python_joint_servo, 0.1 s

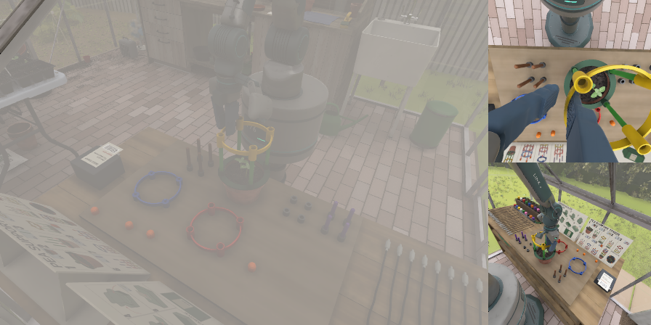R joints -12 13 133 2 34 13, 395 82 1053, 0 2 -100, 5 100 2, 20. Torso joints 276. Base. Camera 885 570 1533, -57 -49 -66, -68 73 4
arm.servo_j([-0.206, 0.219, 2.325, 0.039, 0.590, 0.221])
arm.gripper.move(0.020)
torso.move(0.276)
base.move(0.000, 0.000, 0.000)

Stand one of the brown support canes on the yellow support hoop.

arm.servo_j([-0.212, 0.195, 2.318, 0.037, 0.620, 0.229])
